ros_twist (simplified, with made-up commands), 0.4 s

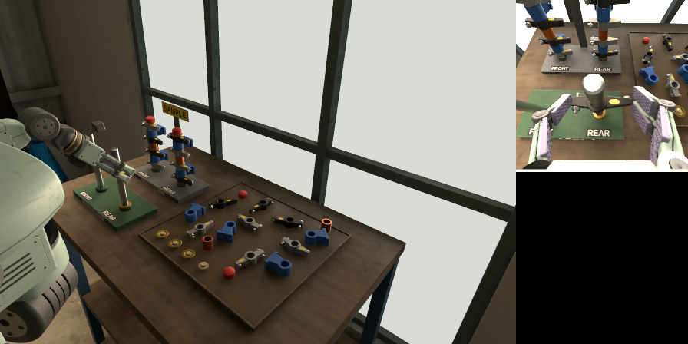R 655 204 983, 63 -22 -74, -33 -94 0, 95. Base. Camera 0 -486 1443, 82 32 -47, 37 -93 2

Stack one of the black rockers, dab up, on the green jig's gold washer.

twist: {linear: {x: 0.000, y: 0.001, z: -0.165}, angular: {x: 0.00, y: 0.00, z: 0.00}}
gripper: {position: 0.085}
cmd_vel: {linear: {x: 0.000, y: 0.000}, angular: {z: 0.000}}
